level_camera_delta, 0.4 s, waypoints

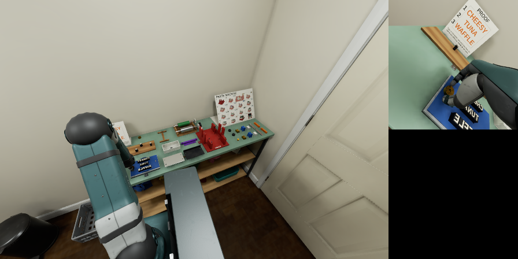R -417 759 485, 0 100 0, -48 0 88, 16, tips 15 24 125, 15 69 125, 6 43 69. Base. Head -105 41. Camera 797, 0 66 75, 100 0 0

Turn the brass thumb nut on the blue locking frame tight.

R489500484500496500499t500500500i500499500m500500503 B500500500
